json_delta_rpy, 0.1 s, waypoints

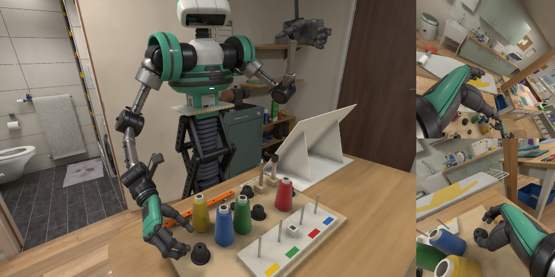R 503 -401 70, 52 59 -61, 75 -66 0, 44, tips 15 19 124, 24 77 125, 6 78 125, -10 40 66, -21 39 59. L 468 25 531, 16 -94 -29, -98 -18 4, 96, tips 15 12 123, 21 -106 124, 4 -106 125, -13 -107 122, -28 -104 102. Base. Camera 842 -545 464, -78 51 -36, 56 83 -5

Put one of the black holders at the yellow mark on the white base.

{"right": {"position": {"x": 0.3, "y": -0.1, "z": -0.5}, "rotation": {"roll": -0.1, "pitch": 0.1, "yaw": -0.2}, "grip": 0.50, "thumb": {"thumb_x": -0.6, "thumb_y": -3.1, "thumb_z": 0.3}, "index": {"index_x": -0.3, "index_y": 2.0, "index_z": -0.2}, "middle": {"middle_x": 0.0, "middle_y": 0.9, "middle_z": 0.3}, "ring": {"ring_x": -0.1, "ring_y": 0.0, "ring_z": 0.8}, "little": {"little_x": 0.2, "little_y": 0.0, "little_z": 0.8}}, "left": {"position": {"x": -0.4, "y": -0.4, "z": 0.0}, "rotation": {"roll": -0.1, "pitch": 0.0, "yaw": 0.1}}, "base": {"forward": 0.2, "left": -0.1, "turn_left": 0.0}}
